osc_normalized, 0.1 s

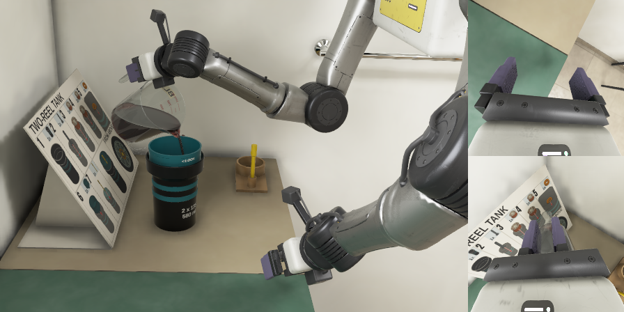R 578 -223 310, 64 -66 -40, -72 -70 0, 22. L 279 187 84, 20 -67 -71, -96 -28 0, 94. Base. Camera 475 973 637, -9 -91 -40, -100 8 4

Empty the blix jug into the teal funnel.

[-0.002, 0.006, 0.004, -0.005, -0.006, 0.002, 1.00, 0.000, 0.000, 0.000, 0.000, 0.000, 0.000, -1.00, 0.000, 0.000, 0.000]
